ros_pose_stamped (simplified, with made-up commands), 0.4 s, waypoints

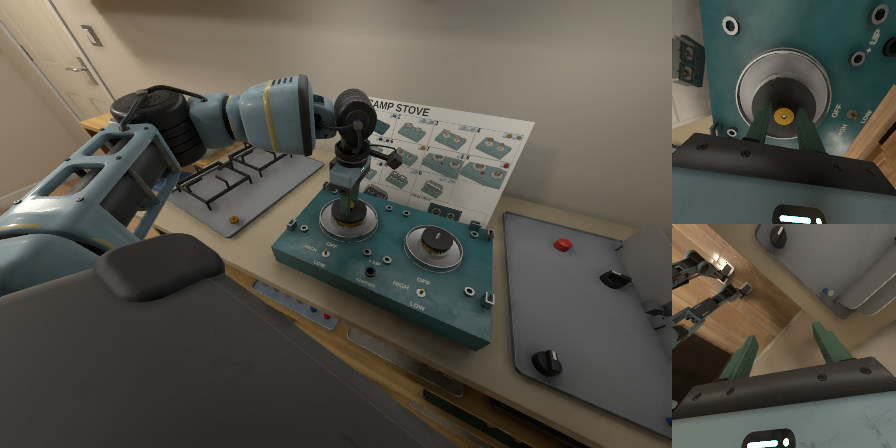R 366 -329 220, 0 1 -100, 87 -50 -1, 76. L 522 244 114, 0 0 -100, -99 -11 0, 34. Base. Head 34 46. Camera 162 45 473, 58 38 -72, 55 -83 0
right_pose: {position: {x: 0.3656, y: -0.3288, z: 0.2195}, orientation: {x: -0.865, y: -0.501, z: -0.001, w: 0.006}}
right_gripper: {position: 0.0765}
left_pose: {position: {x: 0.5219, y: 0.2444, z: 0.1143}, orientation: {x: -0.745, y: 0.667, z: -0.001, w: 0.000}}
left_gripper: {position: 0.0343}
base: {forward: 0.0000, left: 0.0000, turn_left: 0.000}
head: {pan: 0.586, tilt: 0.802}

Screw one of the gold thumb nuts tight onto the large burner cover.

right_pose: {position: {x: 0.3652, y: -0.3278, z: 0.2201}, orientation: {x: -0.865, y: -0.502, z: 0.004, w: 0.004}}
left_pose: {position: {x: 0.5222, y: 0.2444, z: 0.1148}, orientation: {x: -0.744, y: 0.668, z: -0.001, w: 0.000}}
left_gripper: {position: 0.0123}
base: {forward: 0.0001, left: -0.0001, turn_left: 0.000}
head: {pan: 0.578, tilt: 0.802}
